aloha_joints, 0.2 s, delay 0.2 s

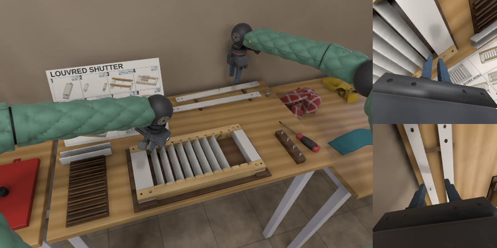R joints 99 35 -103 65 -80 86 117, 997 -309 108, 0 1 -100, -100 -3 0, 47. L joints 114 40 -117 120 84 -78 30, 702 157 91, 23 17 -96, 71 64 29, 14. Torso joints 598. Base. Camera 139 193 736, 68 -21 -70, -29 -96 1
[1.986, 0.706, -2.041, 2.098, 1.466, -1.367, 0.521, 0.13, 1.727, 0.605, -1.790, 1.132, -1.397, 1.500, 2.048, 0.43, 0.598, 0.000, 0.000, 0.000]

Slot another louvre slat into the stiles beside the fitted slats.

[1.991, 0.890, -2.054, 2.030, 1.544, -1.303, -0.002, 0.13, 1.727, 0.604, -1.791, 1.130, -1.397, 1.501, 2.047, 0.43, 0.597, 0.000, 0.000, 0.000]
